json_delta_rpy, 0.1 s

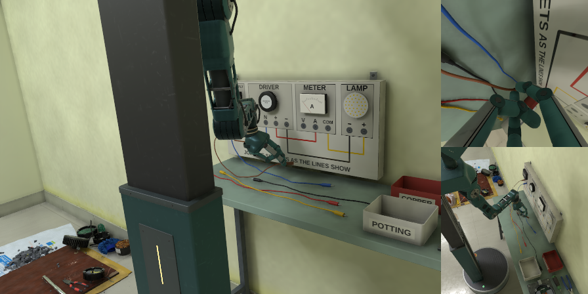R 488 69 920, 39 -59 -71, 30 -64 71, 17, tips 0 29 106, 9 5 154, -9 5 154. Base. Camera -645 -620 1357, 73 63 -26, 63 -77 -9

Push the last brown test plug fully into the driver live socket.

{"arm": {"position": {"x": 2.6, "y": 12.6, "z": 8.9}, "rotation": {"roll": 0.5, "pitch": -0.7, "yaw": 3.8}, "grip": 0.13}}
